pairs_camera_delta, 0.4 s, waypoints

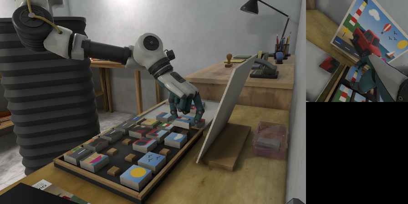R 92 47 614, 5 95 30, 85 12 -52, 40, tips 15 20 124, 23 75 125, 6 74 126, -10 42 56, -22 41 51. Base. Camera 292, -5 -95 -29

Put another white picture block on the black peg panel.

position x=+0 y=-1 z=+2 grip=-14 thumb thumb_x=+2 thumb_y=+32 thumb_z=-10 index index_x=-1 index_y=-16 index_z=-4 middle middle_x=+0 middle_y=-17 middle_z=-6 ring ring_x=+0 ring_y=+0 ring_z=+0 little little_x=+0 little_y=+0 little_z=+0 | base forward=+0 left=+0 turn_left=+0.0
